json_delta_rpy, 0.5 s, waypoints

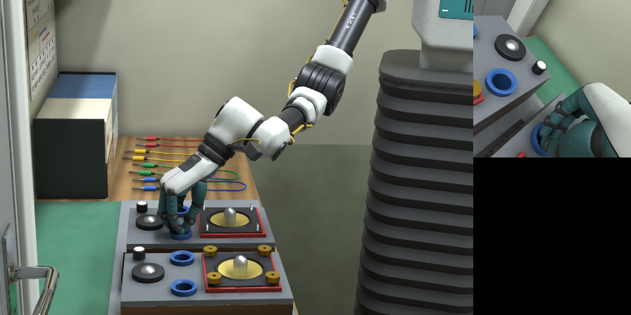R 579 -464 122, 5 -4 -100, 66 -75 6, 0, tips 15 42 123, 23 52 124, 6 51 122, -10 40 65, -21 39 59. Base. Camera 1743 -95 697, -92 -21 -34, -24 97 4

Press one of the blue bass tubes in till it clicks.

{"arm": {"position": {"x": -5.7, "y": 1.9, "z": -21.4}, "rotation": {"roll": 0.7, "pitch": 1.2, "yaw": -0.1}, "grip": 0.27, "thumb": {"thumb_x": -0.2, "thumb_y": -15.5, "thumb_z": 1.9}, "index": {"index_x": 2.8, "index_y": 15.6, "index_z": 3.0}, "middle": {"middle_x": 0.0, "middle_y": 18.6, "middle_z": 6.3}, "ring": {"ring_x": 0.0, "ring_y": -0.1, "ring_z": 0.8}, "little": {"little_x": 0.3, "little_y": 0.1, "little_z": 0.0}}}
